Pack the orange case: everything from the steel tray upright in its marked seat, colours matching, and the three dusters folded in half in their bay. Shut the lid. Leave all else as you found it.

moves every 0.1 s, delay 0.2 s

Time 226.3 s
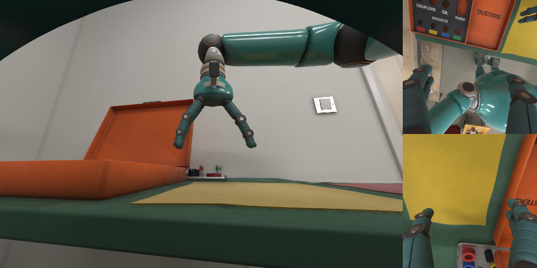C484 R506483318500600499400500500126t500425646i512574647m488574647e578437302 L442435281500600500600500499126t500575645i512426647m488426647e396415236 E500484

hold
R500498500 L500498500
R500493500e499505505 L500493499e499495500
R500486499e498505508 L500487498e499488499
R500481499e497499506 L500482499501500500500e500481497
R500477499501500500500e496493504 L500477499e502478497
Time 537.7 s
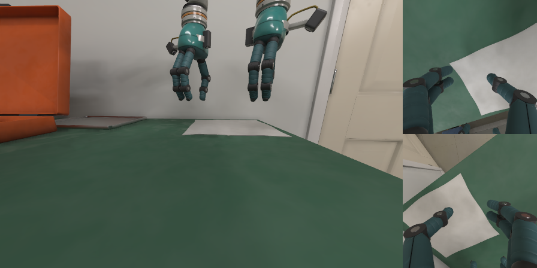C514 R533496329500600499448499414059t500461646i512538646m488538647e591448282 L495496342500600500551500586060t500539646i512462646m488463647e428439309 E512514

R511506524501485500500 L504507514500486500500
R510507522501486500500 L504507513500487500500
R510506521501487500500 L504506511501487500500
R509505519500488500500 L504506510501488500500
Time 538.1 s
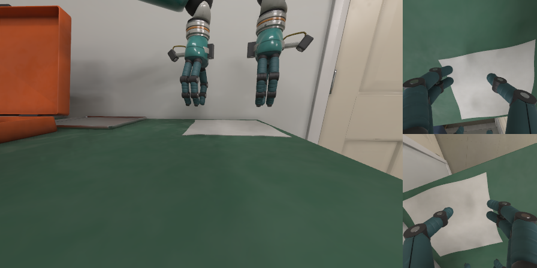C514 R538499339500600499467499406059t500461646i512538646m488538647e587451284 L496499348500600499533501595060t500539646i512462646m488463647e432441311 E512514

R508506517500488500500 L503506509500489500500
R506508515500489499500 L502506507500489500500
R505509512500492499500 L501508507500492500500
R504510509501495500500 L501510506500495500500
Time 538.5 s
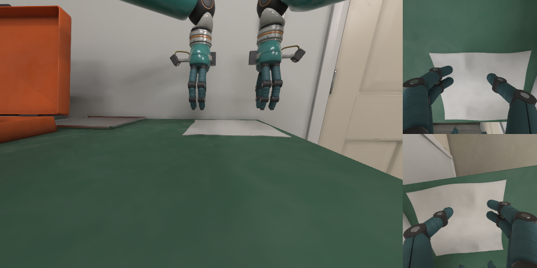C514 R542502348500600499487499401059t500461646i512538646m488538647e583453287 L498502353500600499513501599060t500539646i512462646m488463647e436443312 E512514

R503513507501497500500 L502513505
R502514505 L502514504
R500513503 L501514503
R500513502 L500513501
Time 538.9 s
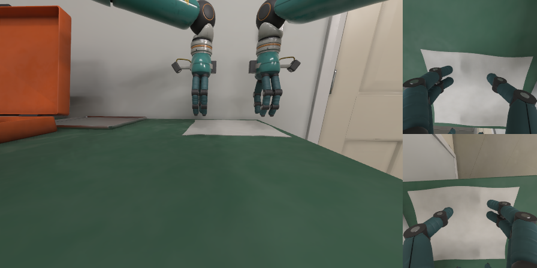C514 R543506352500600499494499400059t500461646i512538646m488538647e580456288 L499506355500600499506501600060t500539646i512462646m488463647e438445312 E512514

R500511501 L500511500
R500509501 L500509500
R500507500 L500508500
R500506500 L500506500
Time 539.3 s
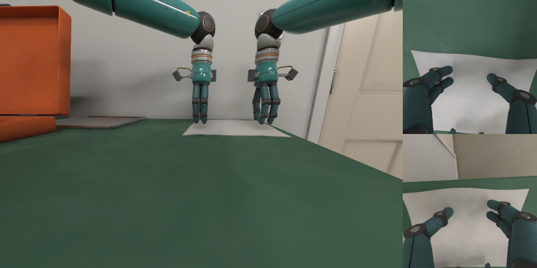C514 R544512353500600499494499400059t500461646i512538646m488538647e580459288 L499512356500600499506501600060t500539646i512462646m488463647e438448313 E512514

R500504500 L500504500
R500503500 L500503501
hold
L500500500
